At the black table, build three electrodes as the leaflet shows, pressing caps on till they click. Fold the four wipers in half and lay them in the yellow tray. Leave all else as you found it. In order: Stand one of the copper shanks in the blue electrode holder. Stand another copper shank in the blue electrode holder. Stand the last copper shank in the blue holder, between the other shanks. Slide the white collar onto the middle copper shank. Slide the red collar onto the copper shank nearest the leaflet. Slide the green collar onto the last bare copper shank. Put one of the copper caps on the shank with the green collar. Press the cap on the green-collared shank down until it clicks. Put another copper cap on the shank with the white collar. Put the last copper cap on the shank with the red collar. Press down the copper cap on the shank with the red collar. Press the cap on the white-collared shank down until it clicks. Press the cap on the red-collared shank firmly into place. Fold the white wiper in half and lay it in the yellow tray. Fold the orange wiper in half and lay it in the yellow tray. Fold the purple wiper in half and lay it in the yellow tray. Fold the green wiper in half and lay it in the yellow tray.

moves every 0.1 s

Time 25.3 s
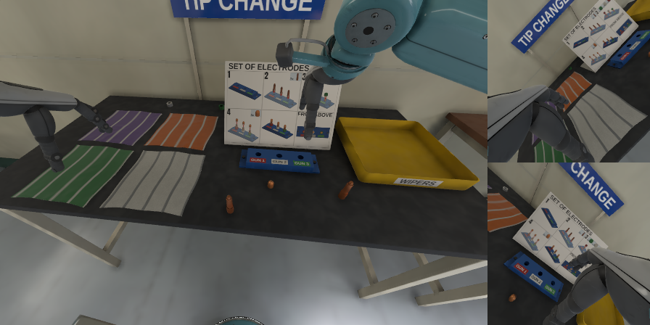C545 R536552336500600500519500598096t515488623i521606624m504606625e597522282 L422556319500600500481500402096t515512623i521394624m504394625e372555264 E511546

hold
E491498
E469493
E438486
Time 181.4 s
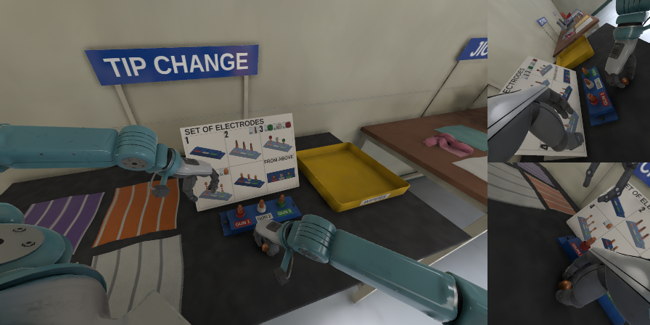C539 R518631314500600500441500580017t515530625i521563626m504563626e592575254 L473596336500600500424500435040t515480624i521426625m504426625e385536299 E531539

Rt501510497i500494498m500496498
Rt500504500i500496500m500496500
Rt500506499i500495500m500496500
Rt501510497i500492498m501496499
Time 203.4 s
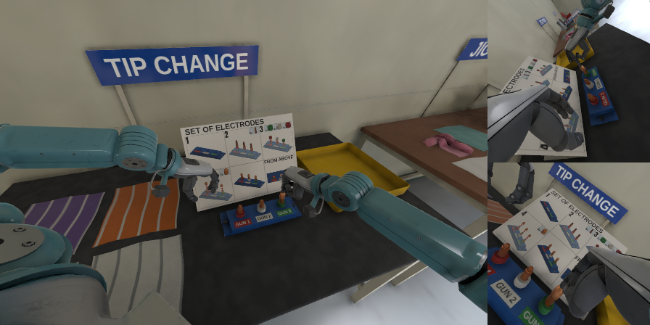C539 R535608350477594526460466585000t521544580i517546624m506544575e594568256 L473596336500600500424500435040t515480624i521426625m504426625e385536300 E531539

Ri499504501
hold
hold
Ri499504501
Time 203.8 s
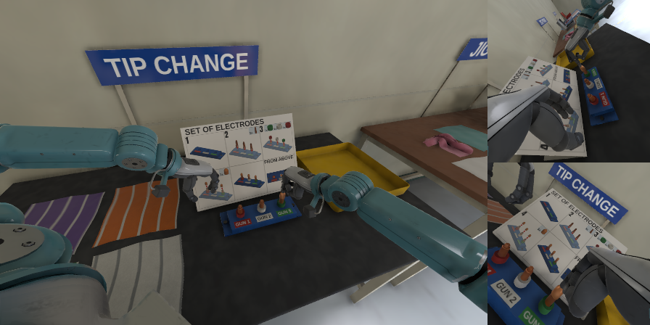C539 R535608350477594526460466585000t521544580i517546624m506544575e594568256 L473596336500600500424500435040t515480624i521426625m504426625e385536300 E531539

hold
R501507500i499505502
R501509500
R502510499
R502512499
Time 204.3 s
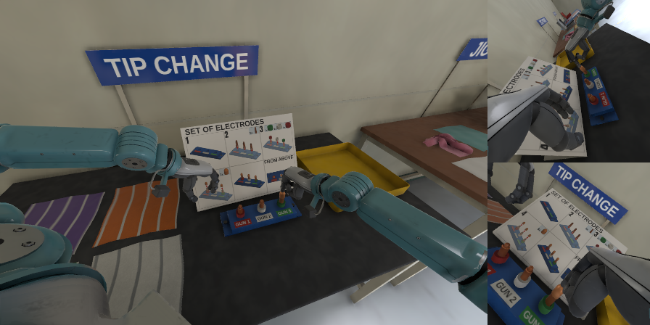C539 R535608350477594527460466585000t521544580i517550625m506544575e595568256 L473596336500600500424500435040t515480624i521426625m504426625e385536300 E531539

R502513499i499502500
R502514499i499503501
R502515499i499500500
Ri500498500
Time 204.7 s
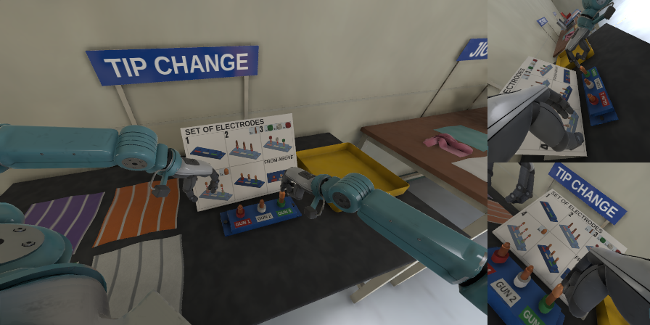C539 R535609350477593527460465585000t521544580i516552626m506544575e595569256 L473596336500600500424500435040t515480624i521426625m504426625e385536300 E531539

Ri500496499
Ri500499500
Ri500498499
hold
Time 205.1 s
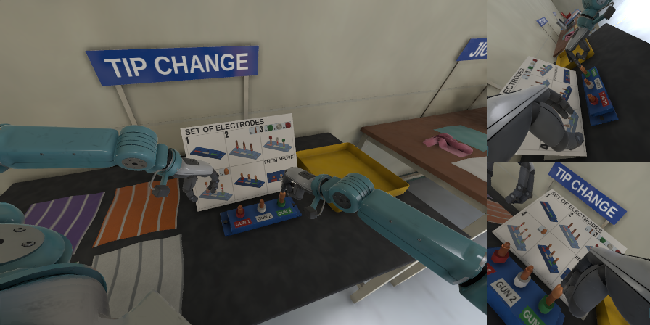C539 R535609350477593527460465585000t521544580i517549625m506544575e595569256 L473596336500600500424500435040t515480624i521426625m504426625e385536300 E531539

hold
Ri500501500
R502516499i500501500
R502517498
R502519498
R503520498
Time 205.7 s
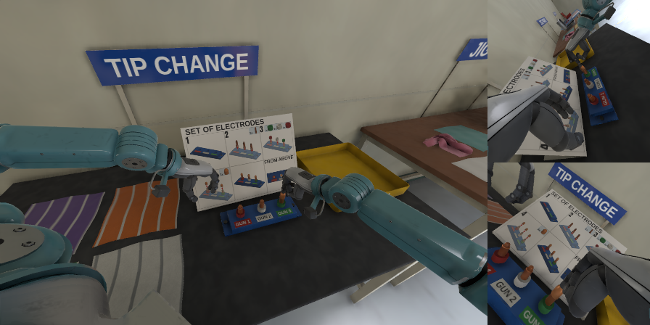C539 R535609350476593528460465585000t521544580i518546624m506544575e595569256 L473596336500600500424500435040t515480624i521426625m504426625e385536300 E531539

R503521498
hold
R502518498
R502513499i499502500
R501508500
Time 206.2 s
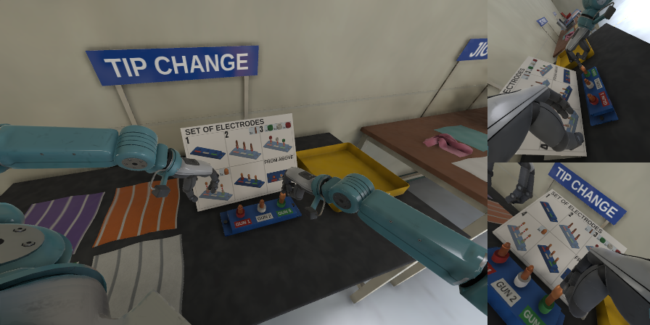C539 R535609350477593527460465585000t521544580i517546624m506544575e595569256 L473596336500600500424500435040t515480624i521426625m504426625e385536300 E531539

R500503499
R500498499
R500492500
R500488500i499503501
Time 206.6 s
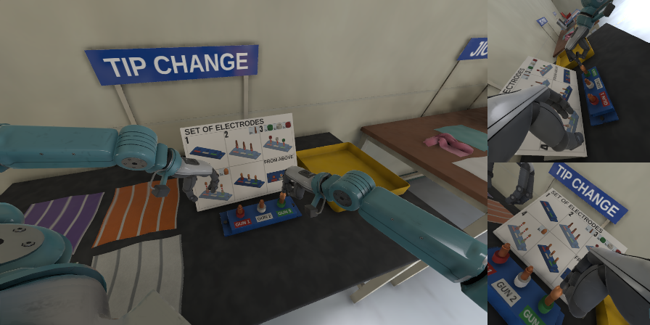C539 R535607349478594526460467586000t521544580i518546624m506544575e595568255 L473596336500600500424500435040t515480624i521426625m504426625e385536299 E531539

R500487500i500501500
R500489500i500502501
R500492500
R500494500i500502501
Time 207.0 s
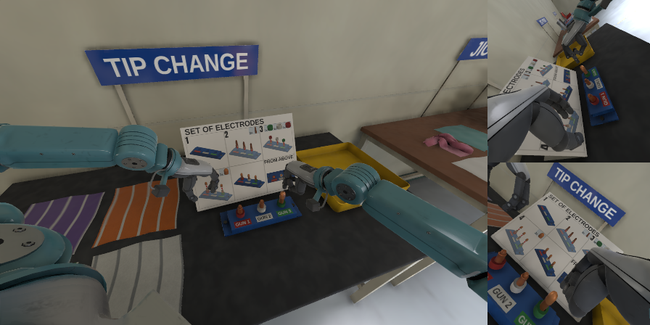C539 R535602349478594526460467586000t521544580i518547624m506544575e596565256 L473596336500600500424500435040t515480624i521426625m504426625e385536299 E531539

hold
hold
hold
Rt500500502i499503501
Rt499498518i498518504m500501511
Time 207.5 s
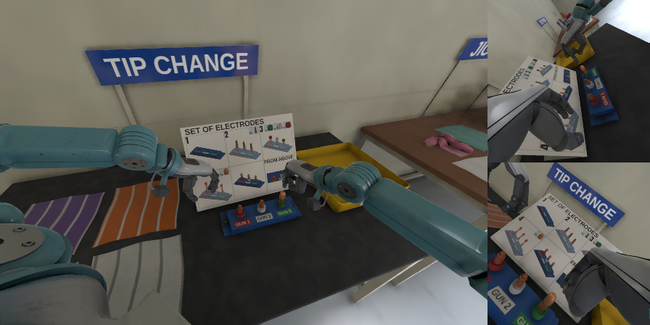C539 R535601349478594526460467586000t521544580i518548625m506544575e596565256 L473596336500600500424500435040t515480624i521426625m504426625e385536299 E531539

Rt496481538i500538504m499513533
Rt495458541i501548500m498543547
Rt495448526i504541496m499558538
Rt498462508i504525495m500544518
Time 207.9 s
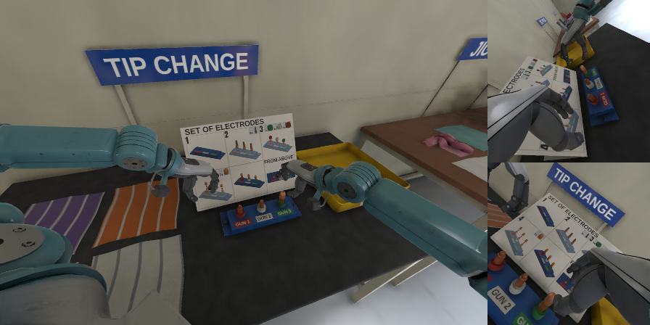C539 R535601349478594526460467586063t516509625i518595627m504579623e596565256 L473596336500600500424500435040t515480624i521426625m504426625e385536299 E531539

Rt499479498m500524502
Ri502504499m500511499
hold
hold
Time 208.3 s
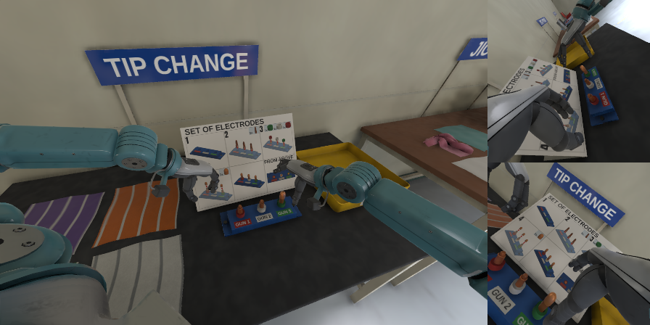C539 R535601349478594526460467586096t515488623i521605624m504605625e596565256 L473596336500600500424500435040t515480624i521426625m504426625e385536299 E531539

Rt500506501i500494501m500492500
R500501500499500499500t500511501i500489501m500487500
R499501500498499498500t500513501i500487501m500487500
R499501501498499498500t500513500i500489500m500488500
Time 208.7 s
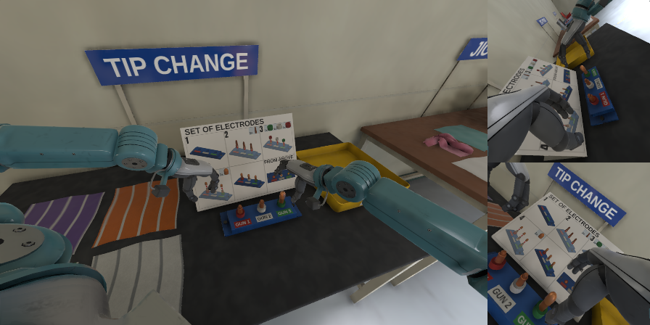C539 R535602349479595524459469586082t516498624i521595626m504594625e595564257 L473596336500600500424500435040t515480624i521426625m504426625e385536299 E531539

R499502501497500498500t500512500i500489500m500488500
R500502500497500497500t500512500i500489500m500488500
R499501500497499497500t500513500i500489500m500488500
R499501500496499497500t500511500i500489500m500488500
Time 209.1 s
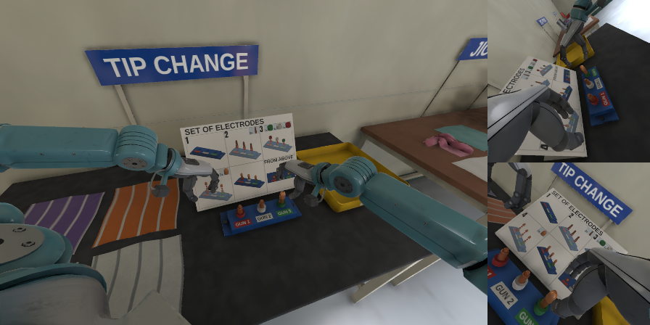C539 R535602349482596520457474587053t515512624i521581626m504580625e594563258 L473596336500600500424500435040t515480624i521426625m504426625e385536299 E531539

R499502500496499496500t500510500i500490500m500495500
R499502501496499496500t500502500i500494500m500495500
R499502501496499497500t500502500i500496500
R500502501496500497500m500499500
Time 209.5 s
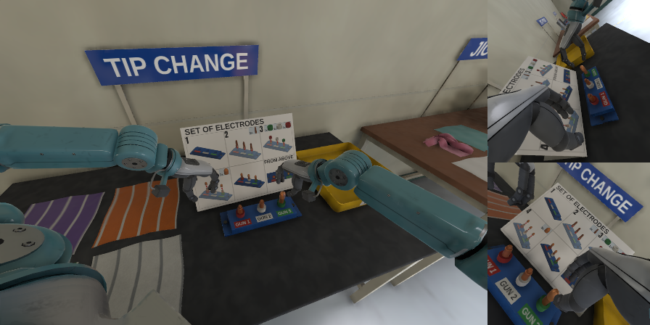C539 R535603349487598514455482587037t515520624i521572626m504572625e591561261 L473596336500600500424500435040t515480624i521426625m504426625e385536299 E531539

R499502500496500496500t500506499i500495499m500498500
R498501500496499496500t499500500i500499500m499500500
R499501500496499496500t500506499i500497499m500498499
R499502501497499497500t500500501i500502500m500500501
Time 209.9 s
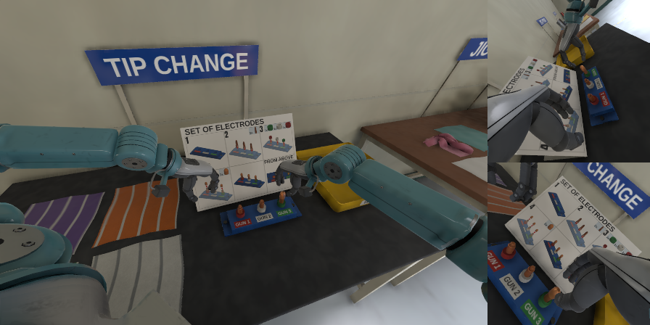C539 R535604349492599508454489588032t515523624i521569625m504571625e588558263 L473596336500600500424500435040t515480624i521426625m504426625e385536299 E531539

R499502501497499497500m500500501
R499502501496500496500t500498500
R499503500496500496500
R499504500496499497500m500500499
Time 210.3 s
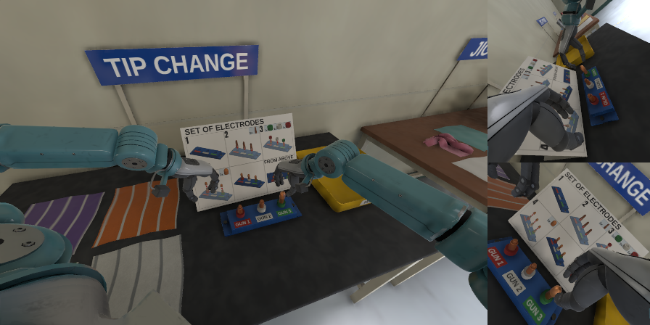C539 R534605349497600503453496588033t515523624i521570625m504571626e585557265 L473596336500600500424500435040t515480624i521426625m504426625e385536299 E531539

R499506500497499498500
R500508501499500498500e496498502
R500510500
R500510500
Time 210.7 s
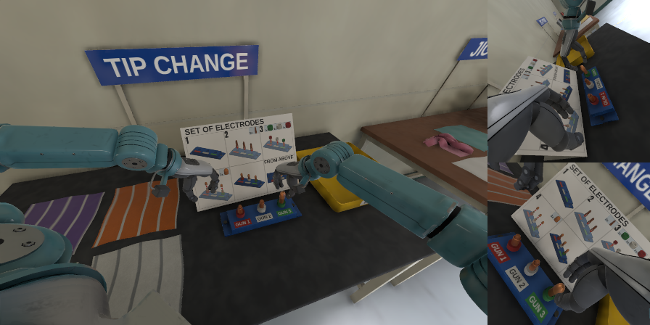C539 R534608349500600500452500588033t515523624i521570625m504571625e583556266 L473596336500600500424500435040t515480624i521426625m504426625e385536299 E531539

R500510500
R500508500
R500506500
R500504500
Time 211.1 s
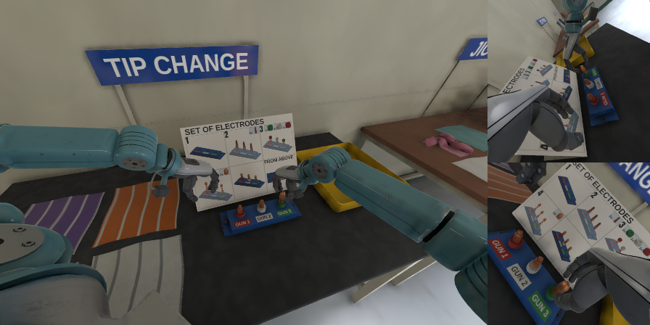C539 R534612349500600500452500588033t515523624i521570625m504571625e582558266 L473596336500600500424500435040t515480624i521426625m504426625e385536299 E531539

R500502500
R500501500
hold
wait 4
Rt500505500i500496500m500495500
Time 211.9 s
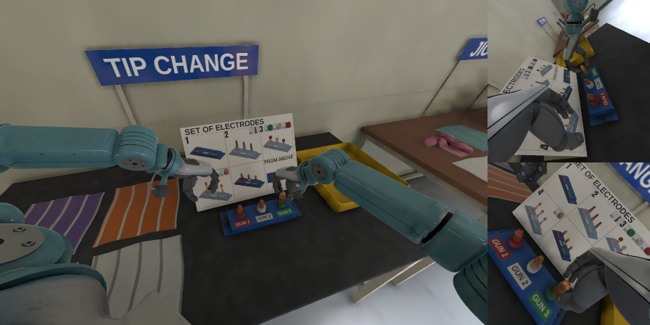C539 R534612349500600500452500588033t515523624i521570625m504571625e582559266 L473596336500600500424500435040t515480624i521426625m504426625e385536299 E531539

Rt500510500i500490500m500490500
Rt500511500i500489500m500489500
Rt500503500i500497500m500499500
Rt500504499i500498499m500499499
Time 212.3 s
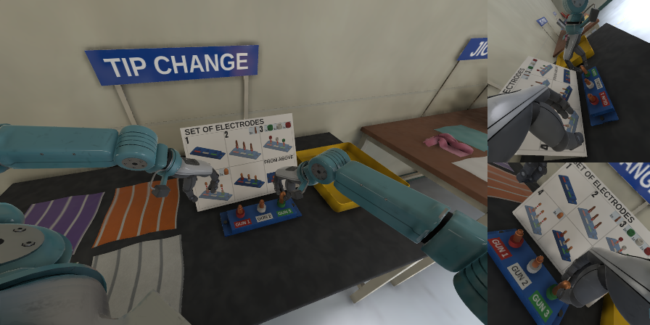C539 R534612349500600500452500588016t515531624i521562625m504563625e582559266 L473596336500600500424500435040t515480624i521426625m504426625e385536299 E531539

Rt501509497i500495498m500498499
Rt501507498
Rt500504499i500497499m500498500
Rt500505499i499496499
Rt500507498i499495498m500498499
Rt501508498
Rt501508498i500494498m500497499
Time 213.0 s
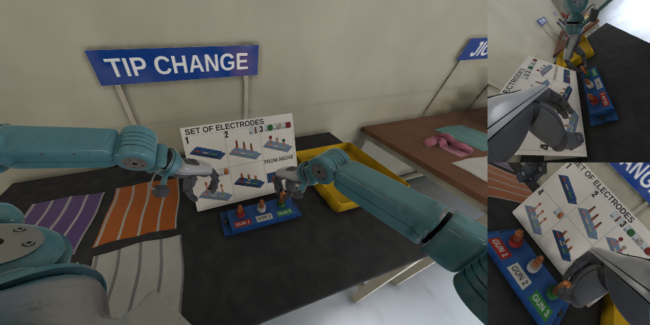C539 R534612349500600500452500588012t515534624i521561624m504561624e582559266 L473596336500600500424500435040t515480624i521426625m504426625e385536299 E531539

Rt501509498
hold
Rt501509497i500493498
Rm501496499
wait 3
R500498500t501508498i499494499m500497499
R500497500
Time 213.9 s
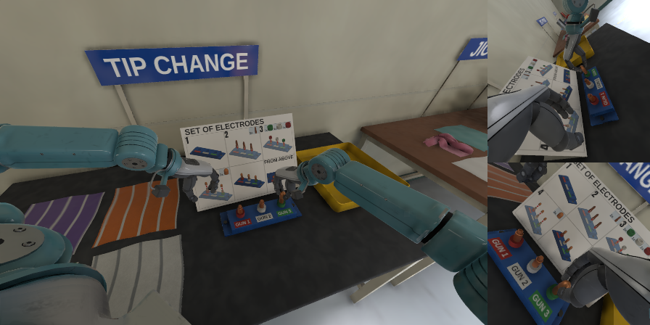C539 R534612349500600500452500588012t515534624i522560625m504560625e582559266 L473596336500600500424500435040t515480624i521426625m504426625e385536299 E531539

R500497500
R500497500
hold
hold
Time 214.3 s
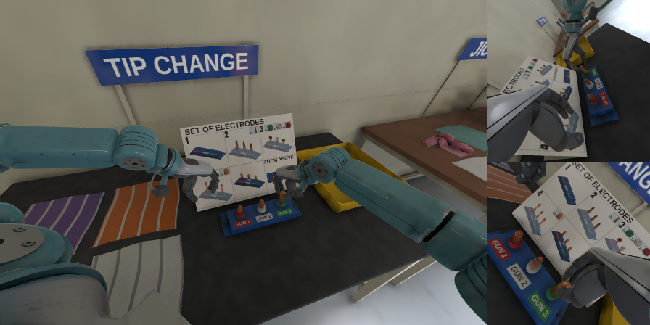C539 R534611349500600500452500588012t515533624i521560625m504560625e582558266 L473596336500600500424500435040t515480624i521426625m504426625e385536299 E531539

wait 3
R500501500
R500502500
R500503500
R500502500
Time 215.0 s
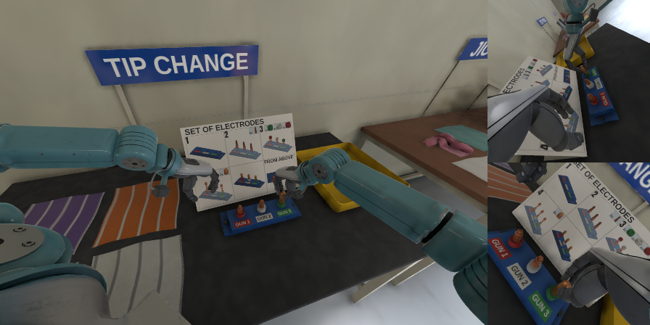C539 R534612349500600500452500588012t515533624i521560625m504560625e582559266 L473596336500600500424500435040t515480624i521426625m504426625e385536299 E531539

R500501500
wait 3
Rt500507498i500496498m500498499 L494500501t500499500i500501500m500501500
Rt500502500i500499500m500499500 L487500502499498500500t501496500i500503500
Rt500499500i500501500m500501500 L480500503499497499500t500499500i500501500
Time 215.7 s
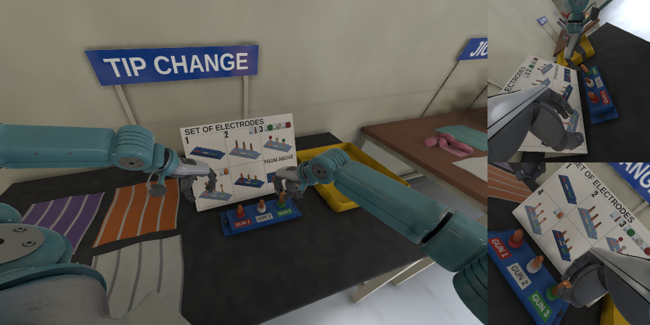C539 R534612349500600500452500588012t515533624i521560625m504560625e582559266 L470596336500600500425500434038t515480624i521427625m504426625e384534297 E531539

Rt500499500i500501500m500502500 L476500505499496499500t501495500i500503500m500501500
Rt500498500i500502500m500502500 L470500505499495499500t500501500i500499500
Rt500498500i500503500m500503500 L466500506499494499500e493479472
Rt500494500i500507500m500506500 L462500507499493499500e494481471
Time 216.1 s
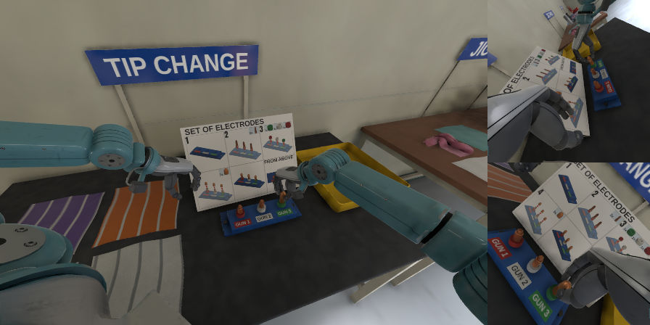C539 R534612349500600500452500588017t515531624i521563625m504563625e582559266 L458596338502600499430500429036t515478624i521428625m504427625e381525286 E531539

Rt500491500i500509500m500509500 L460501509499493499500e496483474
R500496500 L462501513499493499500
R499493500 L465502518499493499500
R500490500 L469504523498494498500
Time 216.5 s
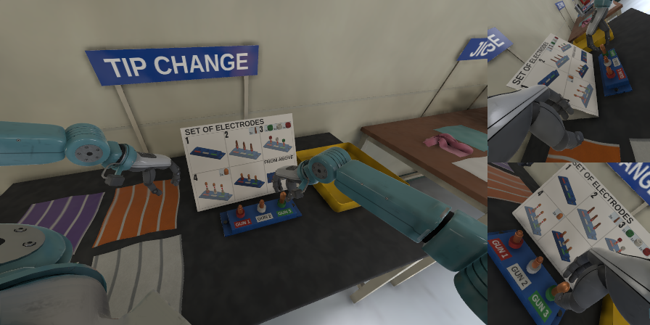C539 R534612349500600500452500588033t515523624i521571625m504571625e582558266 L444596343504600498437500423037t515479624i521427625m504427625e380520278 E531539

R500487500 L473504527499496497500
R500484500 L477505532499496496500
R500482500 L479505535500496496500
R500482501 L481506537500496497500
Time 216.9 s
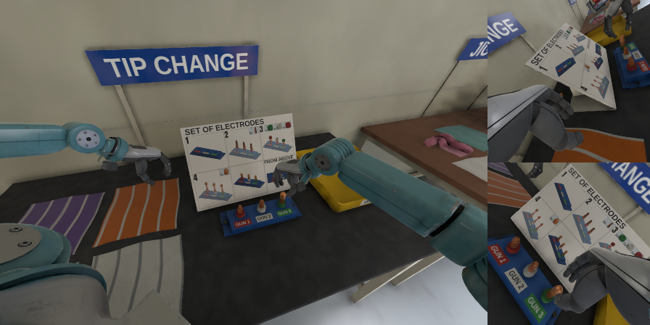C539 R534606349500600500452500588035t515522624i521571625m504572625e583555266 L433598355509599496442502418037t515479624i521427625m504427625e379525282 E531539

R500483500 L482506539500496497500
R499484500 L483507539499496497500
R500488500 L483507539500496497500
R500491500 L482507538500496497500
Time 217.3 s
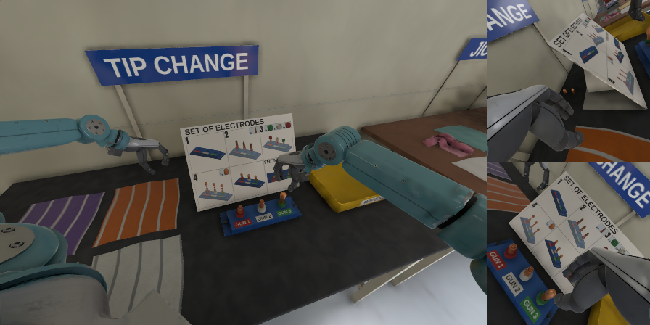C539 R534599349500600500452500588035t515522624i521571625m504572625e584552267 L426601371515599495447504415037t515479624i521427625m504427625e381534292 E531539

R500493500 L482506539500496496500
L482506539500496496500
L483506539500495497500
L484506535500496498500
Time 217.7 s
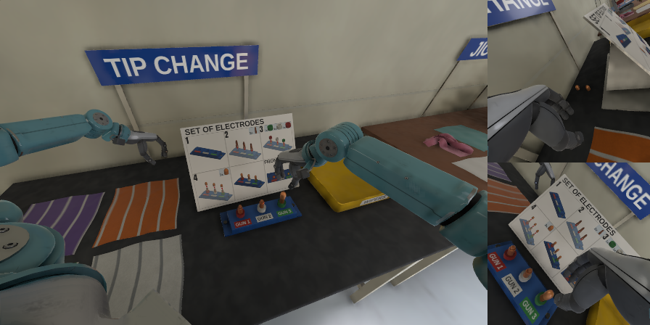C539 R534596349500600500452500588035t515522624i521571625m504572625e584551267 L417604390521598496453507412037t515479624i521427625m504427625e387542303 E531539

R500500500 L486505531500496498500
L487504526500497498500
L490503521500498498500
L492503515500498499500
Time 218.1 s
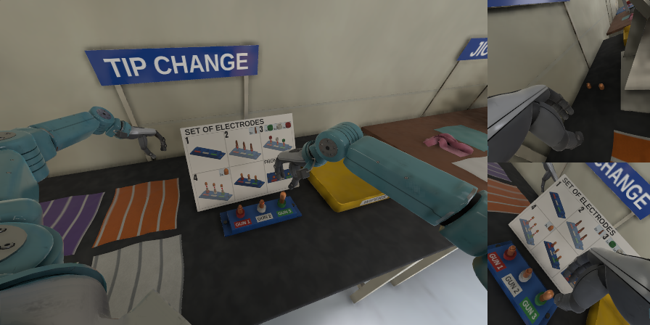C539 R534596349500600500452500588035t515522624i521571625m504572625e584551267 L412606401525597496456508410037t515479624i521427625m504427625e396549314 E531539

L495502511
L497500506
L499500502
hold
hold
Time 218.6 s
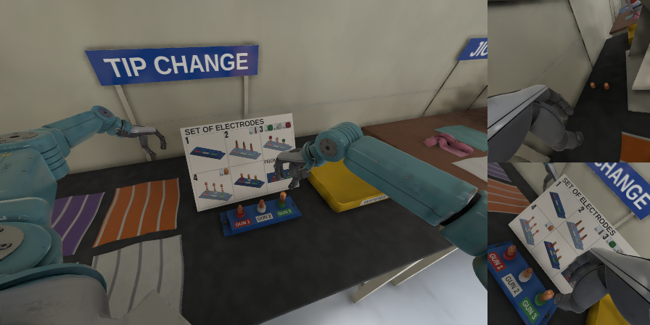C539 R534596349500600500452500588035t515522624i521571625m504572625e584551267 L411606404526597496458508410037t515479624i521427625m504427625e400550317 E531539

hold
hold
Le500506499
hold
Le500508499
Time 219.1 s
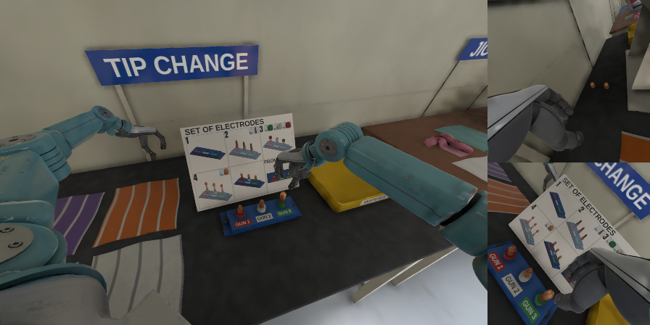C539 R534596349500600500452500588035t515522624i521571625m504572625e584551267 L411606404525597496458508410037t515479624i521427625m504427625e400552317 E531539

hold
Le501509499
hold
Le502510499
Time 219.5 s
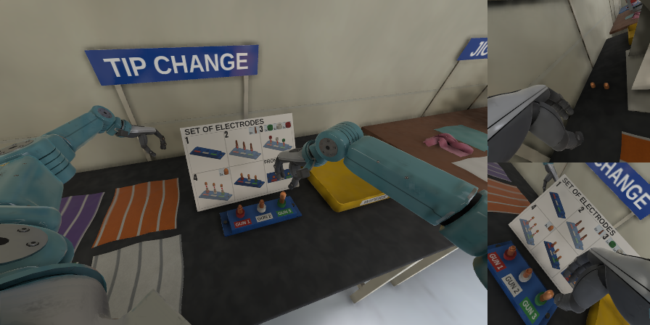C539 R534596349500600500452500588035t515522624i521571625m504572625e584551267 L411606404525597496458508410037t515479624i521427625m504427625e400555316 E531539

Le503511500
Le504511500
Le504509500
Le504510501
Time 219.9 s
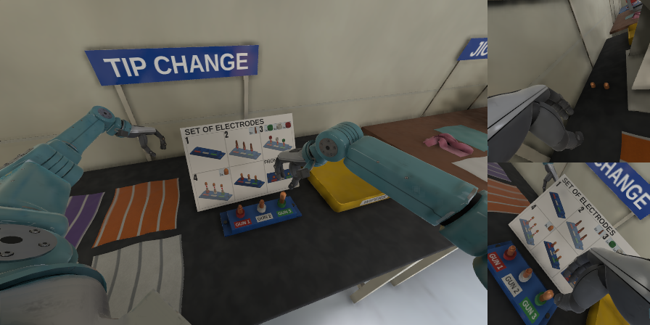C539 R534596349500600500452500588035t515522624i521571625m504572625e584551267 L411606404525597496458508410037t515479624i521427625m504427625e402559316 E531539

Re500497501 Le505511501
Le507511502
Le508510502
hold
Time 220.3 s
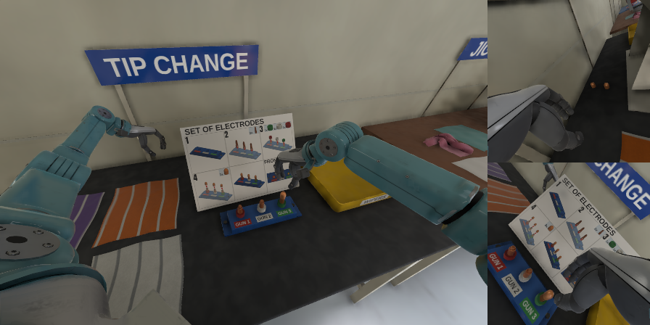C539 R534596349500600500452500588035t515522624i521571625m504572625e584550267 L411606404526597497458508410037t515479624i521427625m504427625e404564317 E531539

hold
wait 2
L499500500
L498500499500499500500 B499500498
L496500498 B499501496
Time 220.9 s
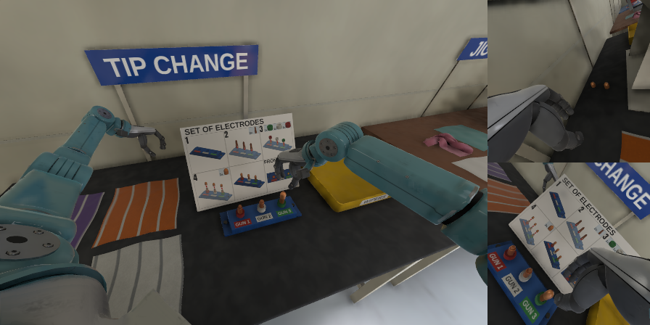C539 R534596349500600500452500588035t515522624i521571625m504572625e584550267 L410606404525597497458508410037t515479624i521427625m504427625e404564317 E531539

L494500497500499500500 B499501495
L492500497500498499500e498503497 B498501493
L491500496500498500500 B497502491
L489500494500498500500 B496502489
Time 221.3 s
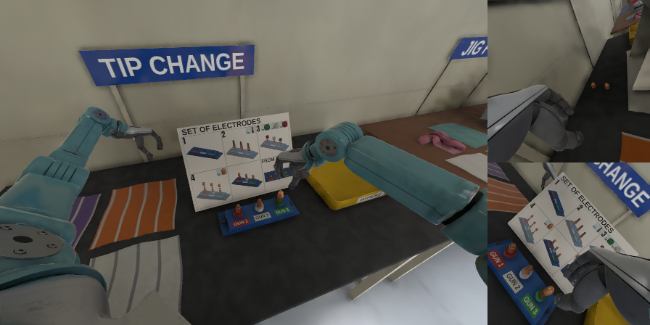C539 R534596349500600500452500588035t515522624i521571625m504572625e584550266 L408606403526596497460508409037t515479624i521427625m504427625e403565315 E531539

L486500494500497500500 B496502487
L485500493500497500500 B496503486
L485500492500497500500 B496504485
L483501492500496500500 B495504483
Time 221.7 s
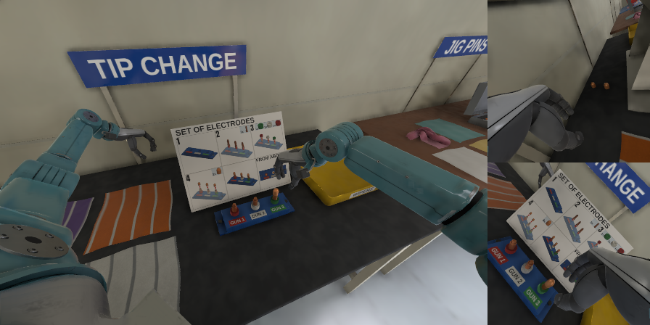C539 R534596349500600500452500588035t515522624i521571625m504572625e584550267 L401606400526597498464508407037t515479624i521427625m504427625e399565312 E531539

L481500491500496500500 B495503481
L481499489500496500500 B494503481
L480500488500496500500 B494504480
L479501487500496500500 B494505479
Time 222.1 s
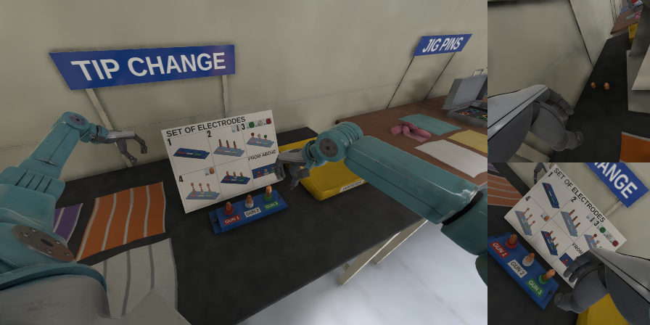C539 R534596349500600500452500588035t515522624i521571625m504572625e584550267 L393606395526597500470508405037t515479624i521427625m504427625e394565307 E531539

L478501487500495500500 B494505478
L479500487500495500500 B493504477
L479500485500495500500 B493504477
L479500484499495500500 B493505477
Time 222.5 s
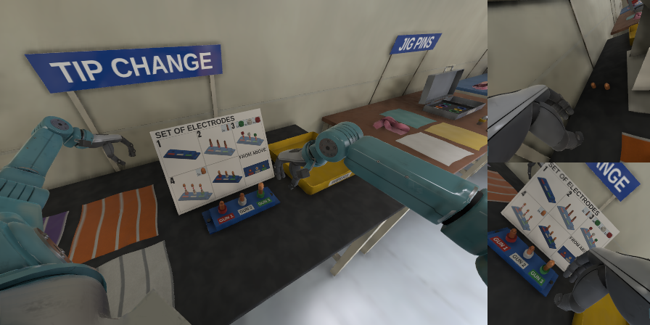C539 R534596349500600500452500588035t515522624i521571625m504572625e584550266 L385606390526596502476509403037t515479624i521427625m504427625e391567301 E531539

L478500485499495500500 B493505477
L478500485500496500500 B493505476
L479500483500496500500 B493505476
L480500483500495501500 B493504477
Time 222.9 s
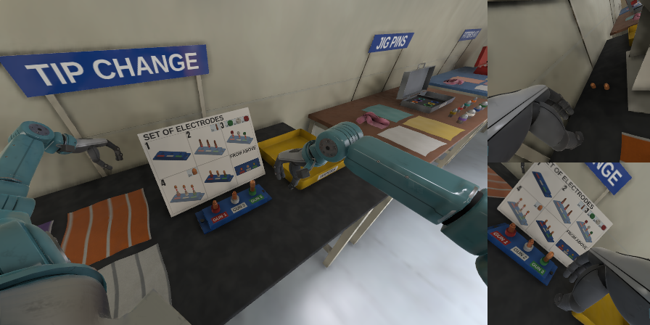C539 R534596349500600500452500588035t515522624i521571625m504572625e584550267 L375606383526596504484509402037t515479624i521427625m504427625e388568295 E531539

L480501484500495501500 B494504478
L481500484499495500500 B494504478
L482500484499496500500 B494505479
L483501484500496500500e494501486 B494504480
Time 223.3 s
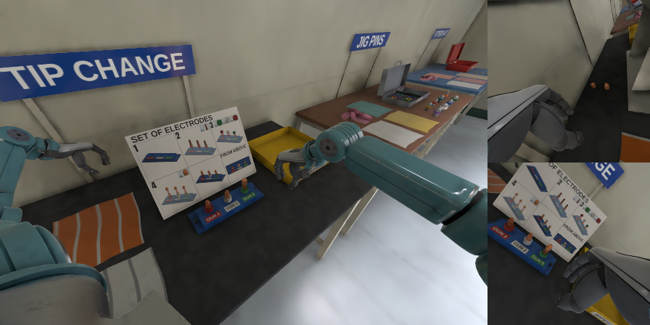C539 R534596349500600500452500588035t515522624i521571625m504572625e584550267 L366606376526597505491508401037t515479624i521427625m504427625e386570290 E531539

L484501485500496500500e495501487 B494504481
L486499486500496500500 B494504481
L487499487500496500500 B495503483
L487501487500497500500 B496503485
